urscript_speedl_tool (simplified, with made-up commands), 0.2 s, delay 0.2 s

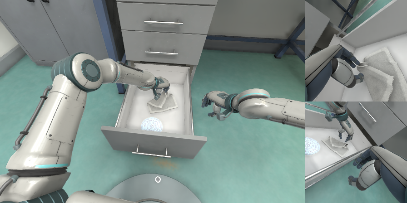R 242 510 357, -3 100 8, -32 -9 94, 33, tips 15 24 122, 21 72 123, 4 71 123, -12 72 120, -28 74 108. L 59 630 566, -1 97 22, -83 12 -55, 27, tips 15 -27 122, 21 -69 123, 4 -69 123, -13 -69 120, -28 -71 108. Camera 786, 0 79 62, 100 0 0

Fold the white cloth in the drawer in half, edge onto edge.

right: speedl(in_tool([0.000, 0.000, 0.000, 0.00, 0.00, 0.00]), a=5)
right: rq_move(165)
right: set_thumb([0.000, 0.000, 0.000])
right: set_index([0.000, 0.000, 0.000])
right: set_middle([0.000, 0.000, 0.000])
right: set_ring([0.000, 0.000, 0.000])
right: set_little([0.000, 0.000, 0.000])
left: speedl(in_tool([0.009, 0.067, 0.007, -0.16, 0.05, -0.65]), a=5)
left: rq_move(181)
left: set_thumb([0.000, 0.000, 0.000])
left: set_index([0.000, 0.000, 0.000])
left: set_middle([0.000, 0.000, 0.000])
left: set_ring([0.000, 0.000, 0.000])
left: set_little([0.000, 0.000, 0.000])
